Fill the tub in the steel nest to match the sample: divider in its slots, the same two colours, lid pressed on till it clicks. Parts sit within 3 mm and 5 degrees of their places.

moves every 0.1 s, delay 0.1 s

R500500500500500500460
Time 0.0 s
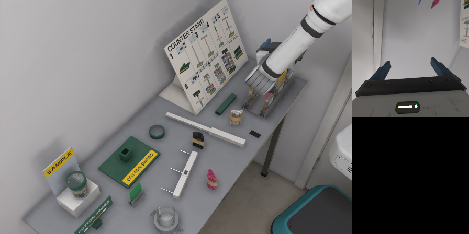C548 R589682493552507585417530547110e609600438

R498501499499500501460
R495502497498499503460
R490503494497498506460
R484505490495498510460
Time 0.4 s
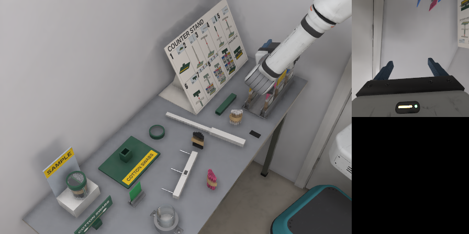C548 R588683493551510586416529546091e610600437

R477508487492497513460
R472510485491496515460
R470511483490496516460
R470511482489496517463
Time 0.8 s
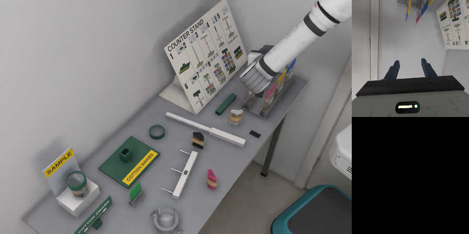C548 R578687487543528586410517540055e611599434

R470511482489497517500
R471510481489497517500
R470510481488497516500
R470510480488497516500
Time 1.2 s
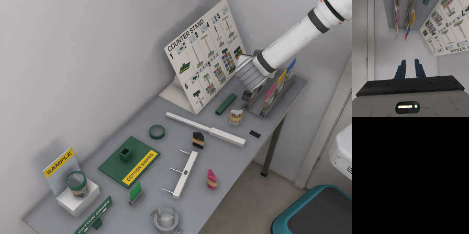C548 R565691479529550581406500534022e614597431

R471511480489497517500
R471511480489497517500
R471510480489497517500
R470510480489497517500
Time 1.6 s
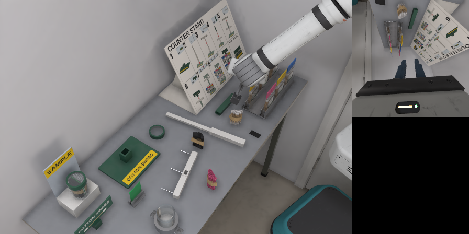C548 R553696471512568572407483532022e616595430

R470510479489497517500
R471510478488497517500
R471510478488497517500
R471510479489498517500
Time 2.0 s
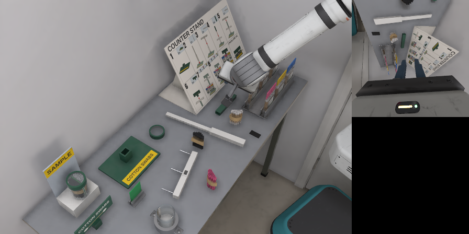C548 R540700462491579561412466532022e617595429

R470511478489498516500
R470512477489497516500
R470513477488496516500
R471513476487496516500
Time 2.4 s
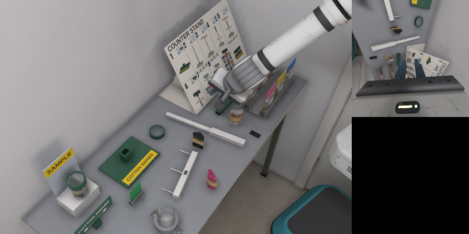C548 R528704452471583547420452536022e616595428

R471513476486496515500
R470514476486496514500
R470515476485496513500
R470516475484496512500
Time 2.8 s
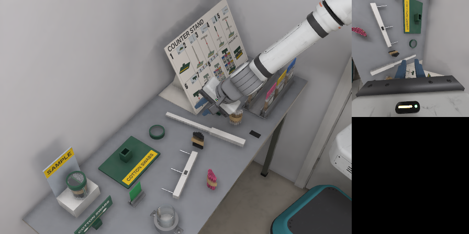C548 R515710442451582529429443542022e613598428

R471516475483496510500
R471517475482495508500
R471517475481495507500
R472517475481495506500
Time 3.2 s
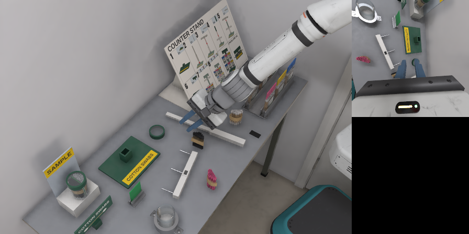C548 R503717431439579505434446552022e605604429

R472517475481495504500
R473518476480495501500
R474519476480495500500
R475519476480495499500
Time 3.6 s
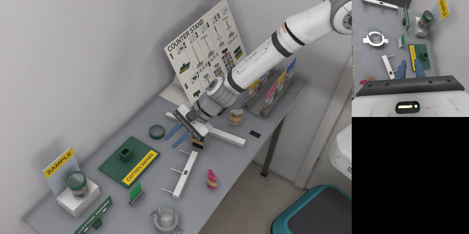C548 R492724421436574479432459561022e596613431

R474519476481495499500
R474519476481495498500
R474519476481494498500
R474519476481494497500
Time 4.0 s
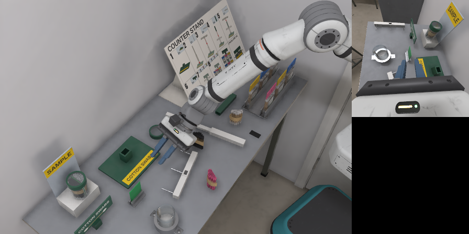C548 R481732410441567455427478565022e586628433

R475519478482494497500
R477517480484494498500
R483513484488495499500
R489509490492496500500
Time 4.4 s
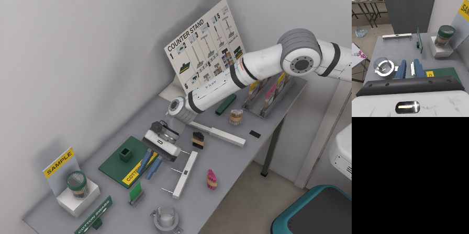C548 R471739401448556435421497561022e577648435

R494505495
R497502499498499500500
hold
hold
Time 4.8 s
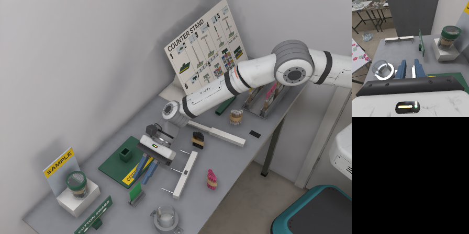C548 R469741399450552431419500558022e574657435

R500500500
R498503499
R495506499500501500500
R491511499
R488515498500501500492
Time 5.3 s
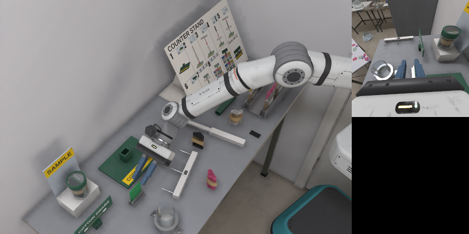C548 R468742399450552431419500559022e574659435

R491517498
R494517499
R498513500
R500510500
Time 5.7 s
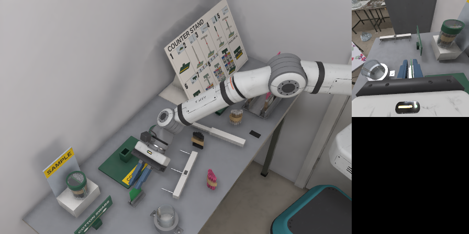C548 R464749398450552431420500559014e572668435

R500504500
hold
hold
R500500500500500500486
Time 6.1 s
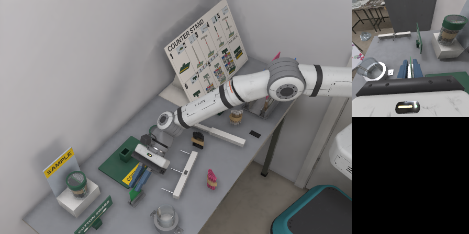C548 R464751398450552431420500559014e572671435

hold
hold
hold
hold
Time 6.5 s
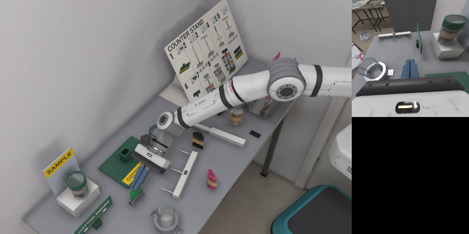C548 R464751398450552431420500559001e572671435

hold
R500493500
R500486500
R501479500500501501500
R501479499500502500500
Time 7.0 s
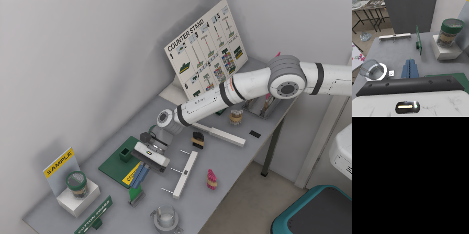C548 R464748398449552431420500560001e572669435

R502481497500505500500
R503485495500508500500
R505484493500513500500
R507482493501517500500
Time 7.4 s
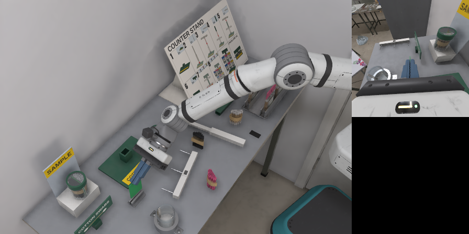C548 R465740397443552436425500567001e574658433

R509481492501520500500
R510482491500520500500
R509484491500520500500
R509486493500519500500
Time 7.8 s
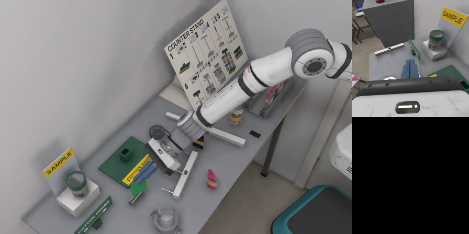C548 R468733393428552454447500585001e579642425

R509488493500518499500
R508490494500516499500
R507492494500515500500
R507493495500515500500
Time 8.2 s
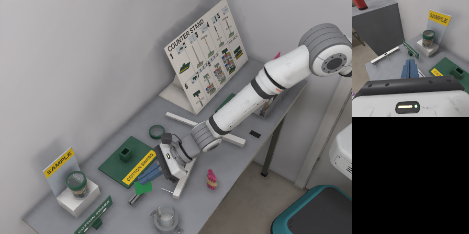C548 R472728391419552473469500595001e584632417

R507494495500515500500
R507495494501515500500
R508496494501516500500
R510497494500517500500
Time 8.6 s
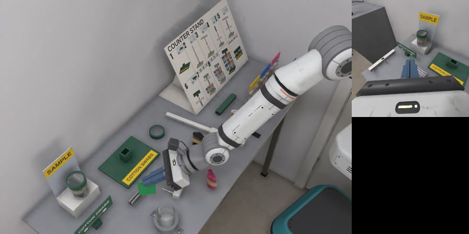C548 R475726388415552491490500599001e588629410

R511498494500518500500
R511500494500520500500
R512502493500521500500
R513504493500521500500
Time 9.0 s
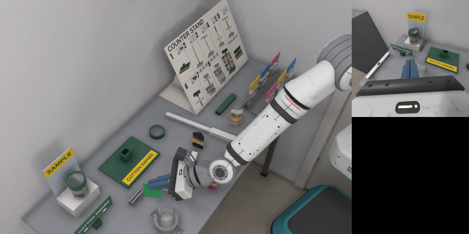C548 R479725385416552514516500599001e590629401

R513505493500521500500
R513506492500521500500
R513508492500519500500
R512507493500517500500
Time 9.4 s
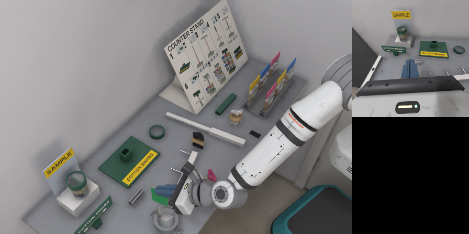C548 R485727382423552537544500590001e592634391

R509507495500513500500
R506506497501509500500
R503506499
R501506500
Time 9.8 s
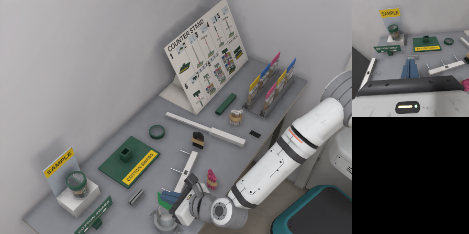C548 R488730380431552550558500581001e592640385

hold
R500501500
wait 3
R500501499499500500500
R500502498
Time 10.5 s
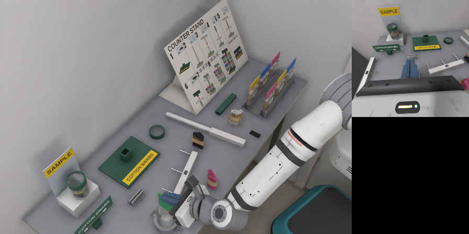C548 R488732380431552550558500581001e591641385

R499504497
R499504497500499500500
R500505498
R500505499
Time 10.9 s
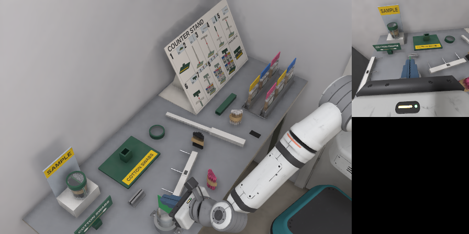C548 R488733379431552549558501581001e591642384

R500506500
R500506500
R500505501
R500505500
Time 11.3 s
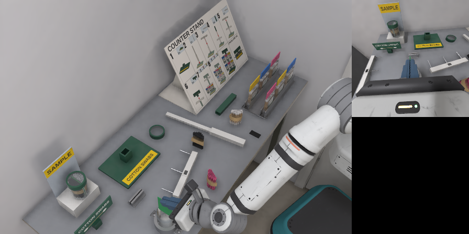C548 R488735379430552549558500582001e591644384

R500500500
hold
hold
hold
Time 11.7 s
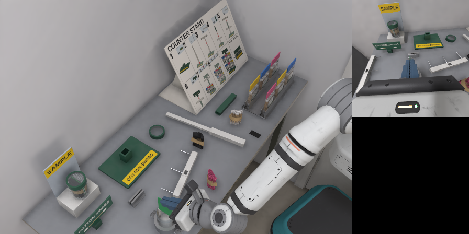C548 R488735378430552549558500582001e591644384

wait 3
R500498501
R500497501
R500497501499500500500
hold
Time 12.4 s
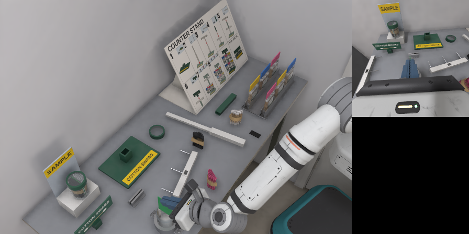C548 R488735379430552549558500582001e591643384

R500502500
R500505500
R500506500
R500505500
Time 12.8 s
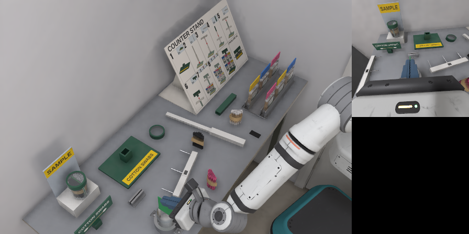C548 R488735379430553549558501582001e591644384

hold
hold
hold
R500503500
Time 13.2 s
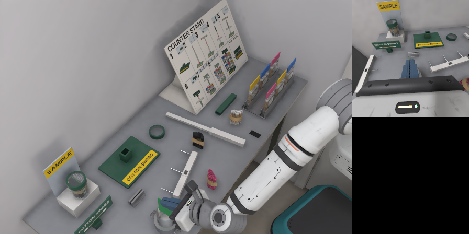C548 R488737379430553549558501582001e590645384

R500508500
R500515500501500500500
R500521500
R500524500
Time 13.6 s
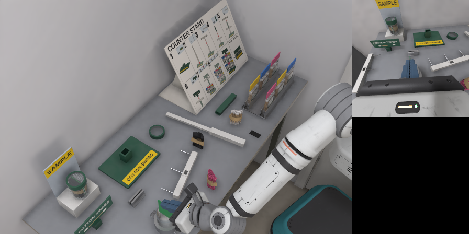C548 R488741379430552549558500581001e590647384

R500523500
R500517500
R500512499500500500514
R500505499500500500509
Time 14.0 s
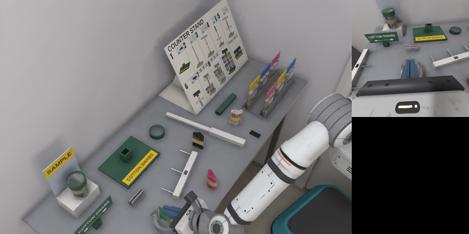C548 R488749379430552549558500581001e588654383

hold
hold
hold
hold
R500492501
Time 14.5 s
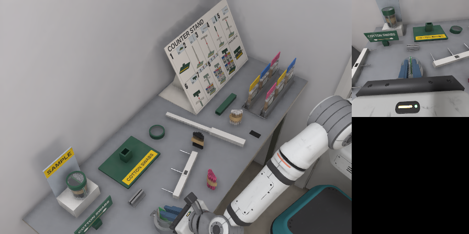C548 R488750379430552549558500581010e588655382

R500485501
R501483504500502500500
R503487508500505500540
R505492516500509500540
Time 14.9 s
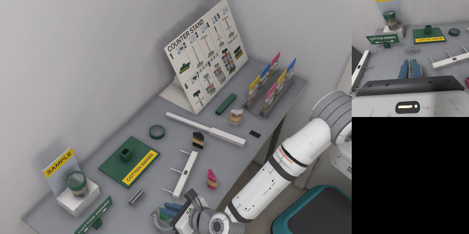C548 R488746379431552550559500581010e588652383

R508494524500513500540
R510495531500517499540
R512494534500519499540
R513495536500520500540
